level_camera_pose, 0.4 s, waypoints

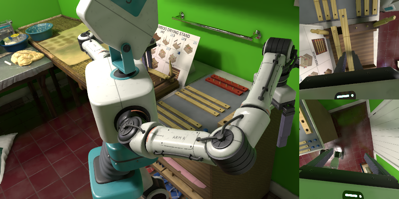R 283 605 670, 0 100 0, 24 0 -97, 128. L -109 782 1478, 0 100 -1, -76 0 -64, 23. Base. Camera 923, -7 56 83, 99 13 0
R571651418500600500524500403128 L473696620500600499424500436023 B500500500

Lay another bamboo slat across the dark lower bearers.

L467698627500600500424500436000
